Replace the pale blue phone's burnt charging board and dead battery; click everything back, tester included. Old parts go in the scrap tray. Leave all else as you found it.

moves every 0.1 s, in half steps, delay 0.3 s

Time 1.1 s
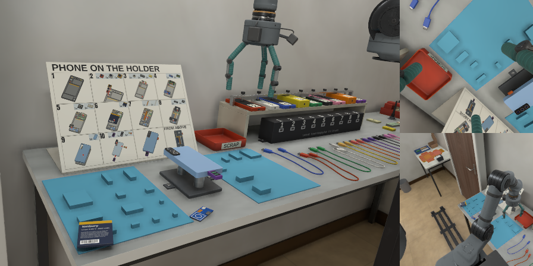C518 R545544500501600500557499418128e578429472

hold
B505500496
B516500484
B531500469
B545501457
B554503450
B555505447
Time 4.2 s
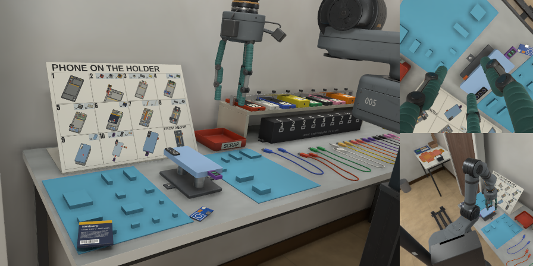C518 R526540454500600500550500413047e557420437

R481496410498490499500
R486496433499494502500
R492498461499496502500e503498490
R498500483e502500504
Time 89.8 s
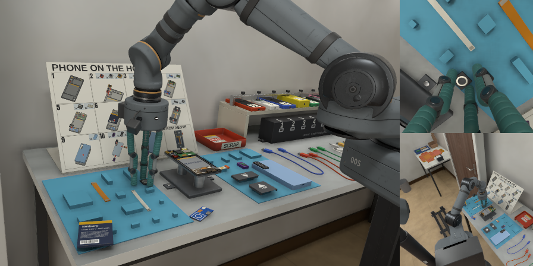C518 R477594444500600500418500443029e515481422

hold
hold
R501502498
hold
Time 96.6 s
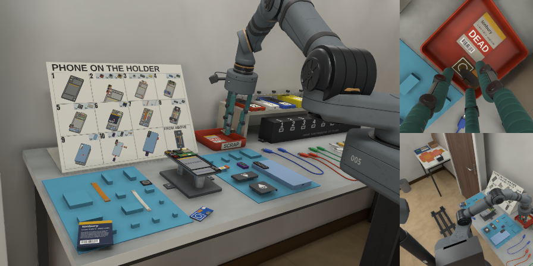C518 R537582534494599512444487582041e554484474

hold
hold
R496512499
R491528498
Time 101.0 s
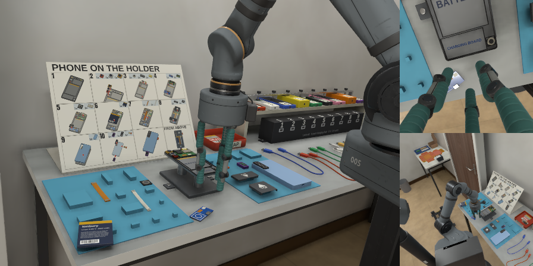C518 R518587424500600500550500587042e544464403

hold
R500500500
hold
R500500500500498500500
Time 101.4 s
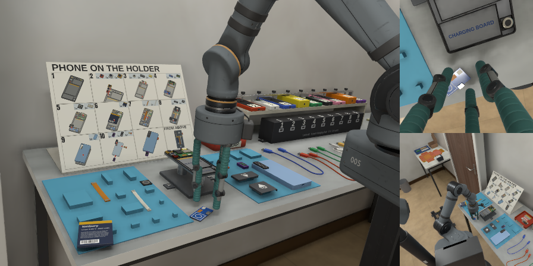C518 R518590422500600500551500586042e542466403

R498500499500486500500
R497500498500472500500
R495498494500454500500
R495498491500438500500
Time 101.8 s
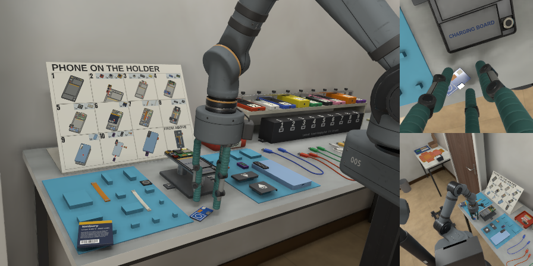C518 R517590421500600500547500588042e542466403

R495500491500432500500
R495500491500432500500
R495500491499432502500
R495500491499432502500
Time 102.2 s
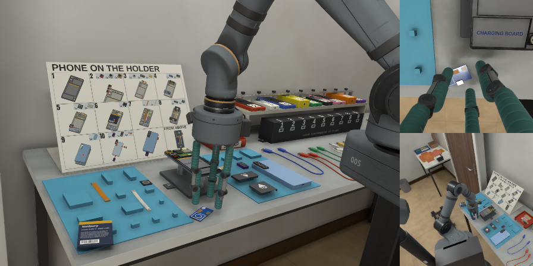C518 R516590420500600500507500600042e541466402

R495500494502432501500
R493500492502432501500
R495500491500432500500
R495500491500432500500
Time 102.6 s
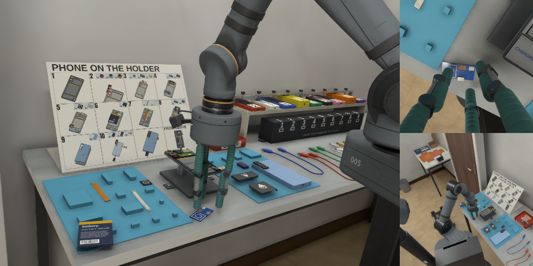C518 R515590418500600500450500587042e540465401

R495500491500432500500
R495500491500432500500e502500491
R495500491499432502500
R495500491499432502500
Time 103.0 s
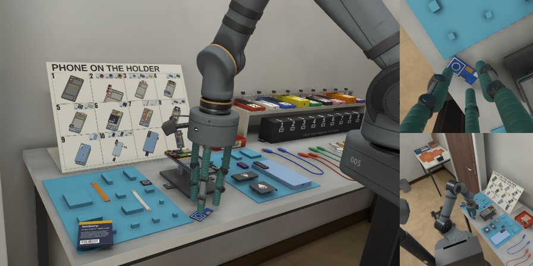C518 R514590416500600500417500556042e539465400

R495500494502432501500
R495500491502432501500
R495498491500432500500
R495500491500432500500
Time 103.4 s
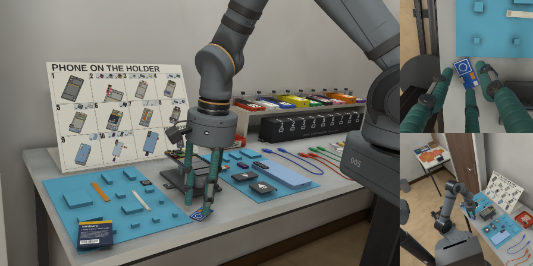C518 R513590414499600499400499501042e539465399

R493500492500432500500
R495500491500432500500
R495500491500432503500
R496500492500434503500
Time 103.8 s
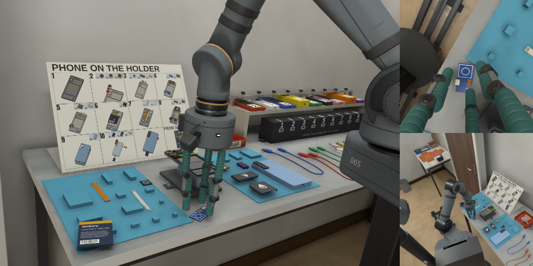C518 R511590412499600499413499451042e537465398

R496500495500446500500
R495500496500464500500
R497500498500482500500
hold
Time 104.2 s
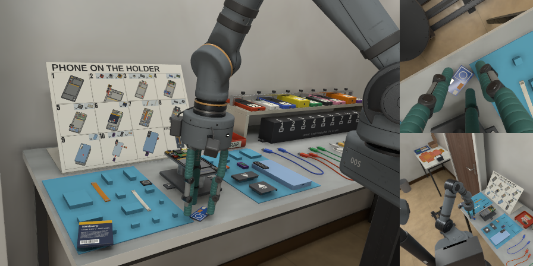C518 R511590410499600498440498420042e536465398

hold
hold
R502512501496498502500
R502522501493496502500
R500524503
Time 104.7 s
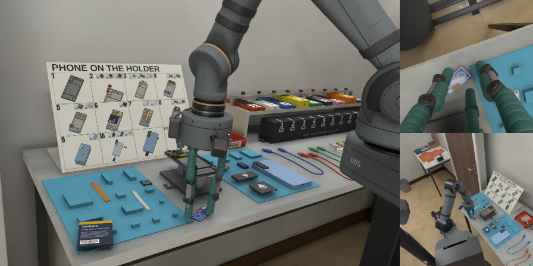C518 R510590410499600498447498415042e536465397

R500518503497500500500
R503510500
hold
R500502500500500500489
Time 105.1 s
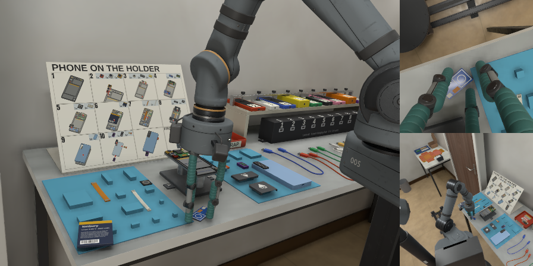C518 R510594410498600495449495414042e534468401

hold
hold
R502502501
hold
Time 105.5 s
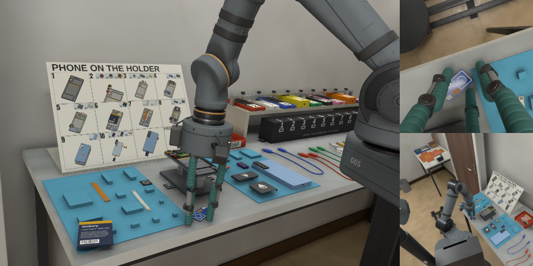C518 R510595410498600494448494415038e534468401

hold
hold
hold
R500490503
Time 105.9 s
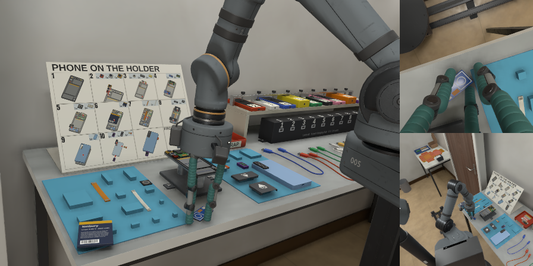C518 R510595410498600494448494415034e534468401

R500476510501504498500
R499454527501512498500
R497438546500522500500
R496436560500528500500
R496446568498532499500
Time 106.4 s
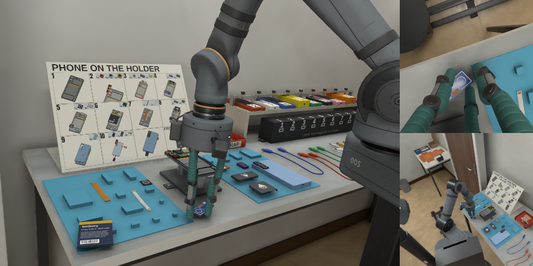C518 R510589413498600495445495417034e536464401

R495462572498534499500
R495478572500534500500
R496490555500526500500
R498496536500516500500
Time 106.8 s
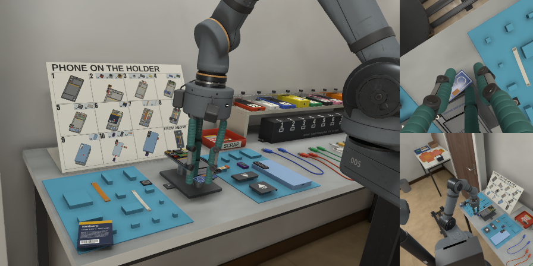C518 R509577427497600495427494432034e541459406

R499498517500508500500
R499500504
hold
hold
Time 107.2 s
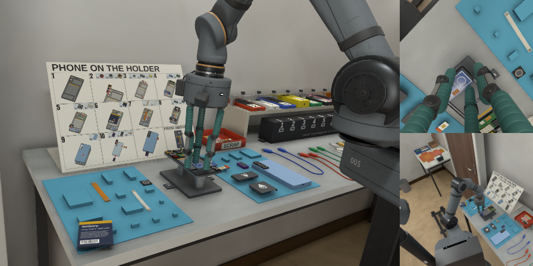C518 R509576436496600495418494443034e541460412

R498506499507498508500
R498512499512498517500
R500514497509498515500
R501514498505498506500
R501510498
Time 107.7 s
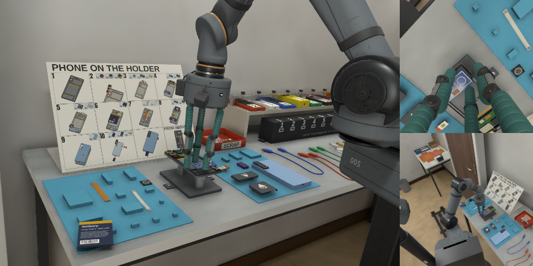C518 R508577436490600499419492442034e543459410

R504504495
R504504495497500498500
R502504497491500495500
R503504500488500493500
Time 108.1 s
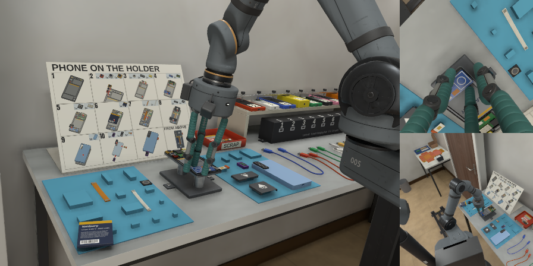C518 R508579435487599502420491441034e544459409

R502504501490500493500
R504504501494500495500
R508504503
R508504503501500498500
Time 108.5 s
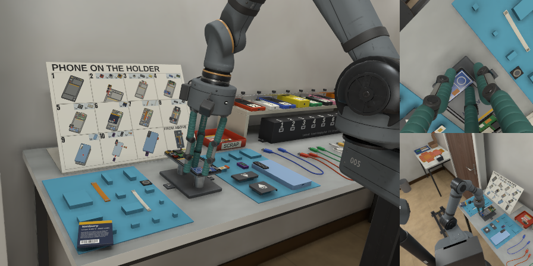C518 R508579436492600495419490442034e542460412

R505506504502500497506
R503506502
hold
R502504501
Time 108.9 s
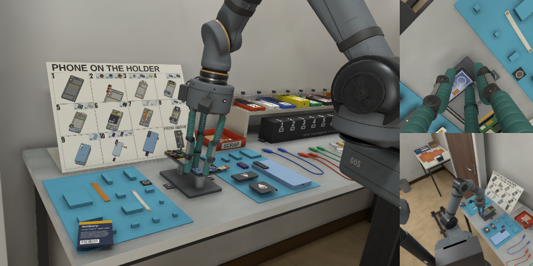C518 R509579436492600495419491442034e541461413

hold
R502498501
R502492501
R500488500
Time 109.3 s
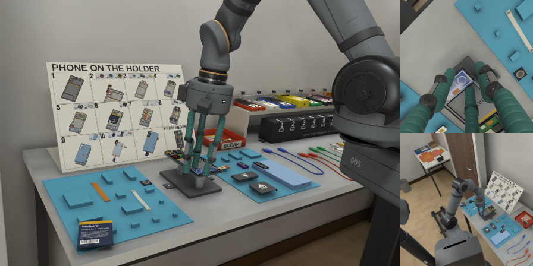C518 R509579436493600495419492442039e541461413

R500488500501500498473
R502494501504502495500
R502500504505502494500
R503504502506502492500
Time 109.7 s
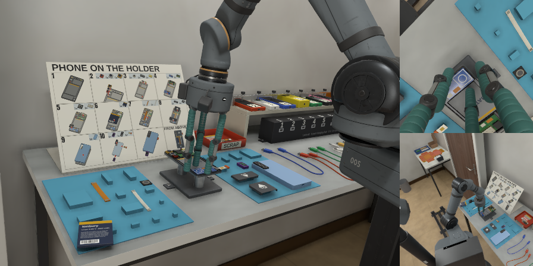C518 R509577436494600495419492442039e542460412

R503506502506502492500
R502508501
R502512501
R502514501
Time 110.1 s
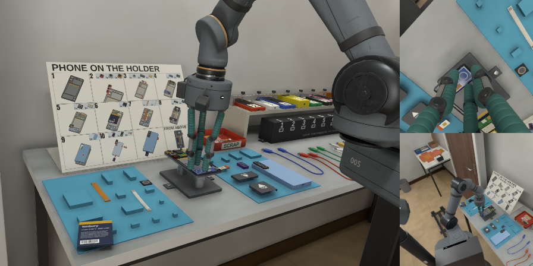C518 R510578437498600499418498443015e540460411

R500512500
hold
R498508499
hold
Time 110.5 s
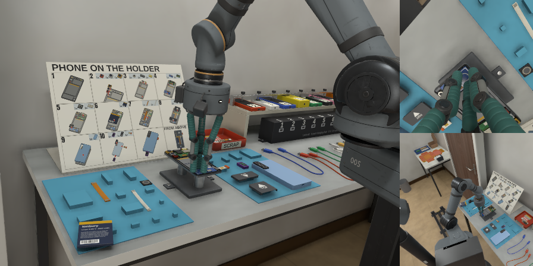C518 R510580437500600500418500443012e539461411

hold
R498494499
R498484499
R490482503500500500500
R481486505500500500525
